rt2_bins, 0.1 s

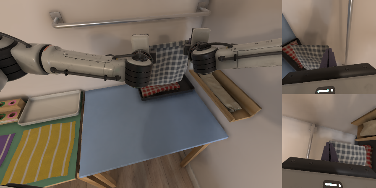R 707 -134 342, 97 -7 -25, -26 -10 -96, 3. L 626 67 342, 96 7 -27, 26 10 96, 2. Base. Head 8 48. Camera 148 11 594, 66 9 -74, 14 -99 0

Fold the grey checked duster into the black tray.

0 128 128 128 128 128 128 252 128 128 128 128 128 128 255 128 128 128 128 128
